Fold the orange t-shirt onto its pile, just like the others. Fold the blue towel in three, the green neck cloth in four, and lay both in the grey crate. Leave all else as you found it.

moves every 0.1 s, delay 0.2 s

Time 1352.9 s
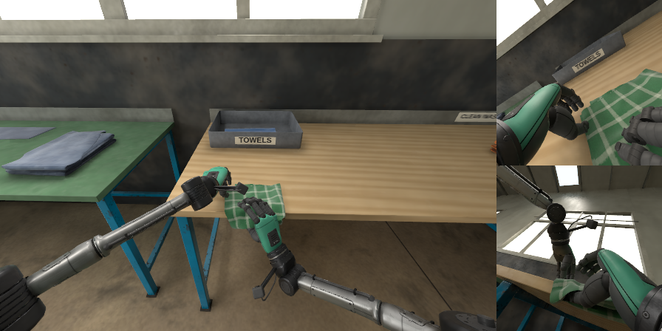C532 R497607357438505578501400507044t515517624i521576625m504576625r488577621l473579609e580588270 L482605381515590542498543410030t515475624i521430625m504430625r488431622l473428609e413574279 E500520

Rt498500499
hold
Lt500504501
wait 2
Rt498500500
hold
Rt498500501 L501502501
L501502503
L502502504
L502502505
L501502505
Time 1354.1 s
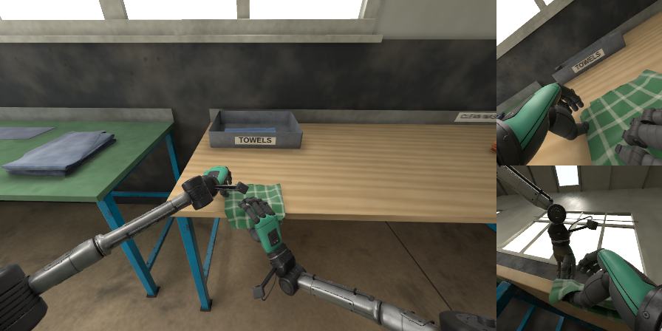C532 R497607357438505578501400507044t515517625i521576625m504576625r488577621l473579609e580588270 L483605382515590542498543410031t515476625i521430625m504430625r488431622l473428609e414574279 E500520

R500500501 L501502506500501500500
L502502506t500502500
L502503506
Rt498500499 L502503506t500501500
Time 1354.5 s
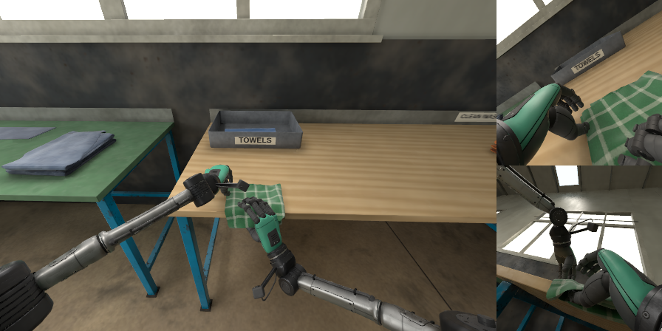C532 R497607357438505578501400507044t515517625i521576625m504576625r488577621l473579609e580588270 L483605384515590542497542410032t515477625i521430625m504430625r488431622l473428609e415574280 E500520

L501502506
L501502506
L502502505
L501502504
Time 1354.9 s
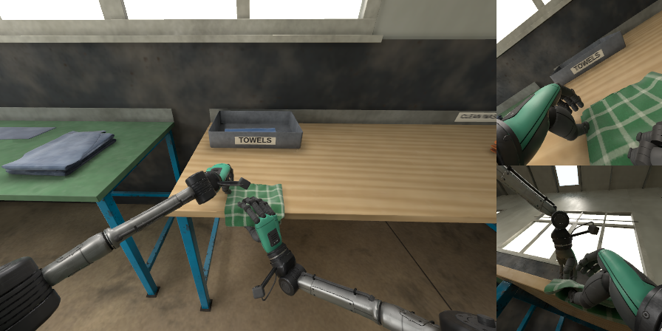C532 R497607357438505578501400507044t515517624i521576625m504576625r488577621l473579609e580588270 L484605386515590541497542409031t515477624i521430625m504430625r488431622l473428609e417573281 E500520

L501502504t500501500
hold
hold
hold
